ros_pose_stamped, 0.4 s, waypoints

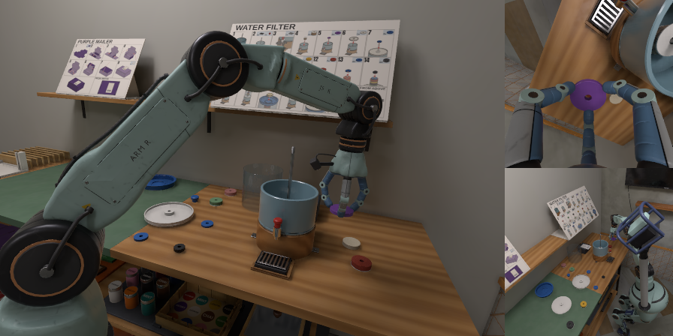R 399 -397 201, -1 1 -100, 100 5 -1, 50, tips 0 -32 146, 28 16 146, -30 17 146. Base. Camera -274 -387 484, 90 32 -29, 34 -94 5
pose: {position: {x: 0.3993, y: -0.3975, z: 0.2006}, orientation: {x: -0.688, y: -0.726, z: -0.001, w: 0.008}}
gripper: {position: 0.0499}
thumb: {thumb_x: 0.0000, thumb_y: -0.0321, thumb_z: 0.1461}
index: {index_x: 0.0279, index_y: 0.0157, index_z: 0.1459}
middle: {middle_x: -0.0302, middle_y: 0.0171, middle_z: 0.1461}
base: {forward: 0.0000, left: 0.0000, turn_left: 0.000}

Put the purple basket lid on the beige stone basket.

pose: {position: {x: 0.4361, y: -0.3511, z: 0.2755}, orientation: {x: -0.688, y: -0.726, z: -0.002, w: 0.004}}
gripper: {position: 0.0350}
thumb: {thumb_x: 0.0000, thumb_y: -0.0234, thumb_z: 0.1436}
index: {index_x: 0.0171, index_y: 0.0097, index_z: 0.1425}
middle: {middle_x: -0.0180, middle_y: 0.0094, middle_z: 0.1421}
base: {forward: 0.0003, left: 0.0000, turn_left: 0.000}
